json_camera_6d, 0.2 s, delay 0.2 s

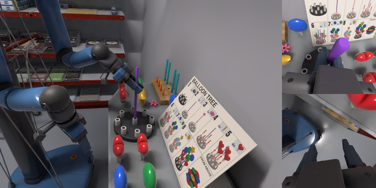R -220 179 635, 9 74 66, 76 38 -53, 63. L -7 -23 765, 71 66 24, -19 51 -84, 14. Base. Camera 622, 6 -85 -53
{"right": {"position": [-0.220, 0.179, 0.635], "rotation": [0.644, -0.550, 0.532, 0.760, 0.378, -0.529], "gripper": 0.063}, "left": {"position": [-0.007, -0.023, 0.765], "rotation": [0.674, -0.554, -0.489, -0.189, 0.511, -0.839], "gripper": 0.014}, "base": [0.000, 0.000, 0.000]}

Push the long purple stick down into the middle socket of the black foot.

{"right": {"position": [-0.219, 0.179, 0.635], "rotation": [0.644, -0.550, 0.532, 0.760, 0.379, -0.529], "gripper": 0.063}, "left": {"position": [-0.007, -0.022, 0.766], "rotation": [0.675, -0.553, -0.489, -0.189, 0.511, -0.839], "gripper": 0.066}, "base": [0.000, 0.000, 0.000]}
